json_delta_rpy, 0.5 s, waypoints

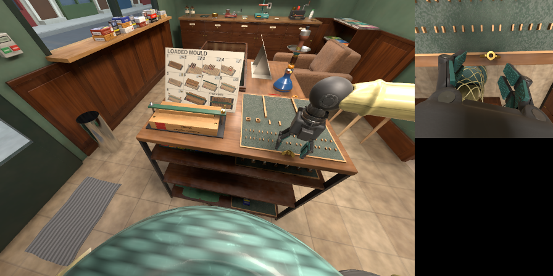R 500 -269 67, 1 0 -100, -37 -93 0, 77. Camera 128 9 492, 66 9 -74, 13 -99 0

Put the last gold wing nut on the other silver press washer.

{"arm": {"position": {"x": -14.0, "y": -11.5, "z": -15.3}, "rotation": {"roll": -0.1, "pitch": 0.3, "yaw": 12.5}}}
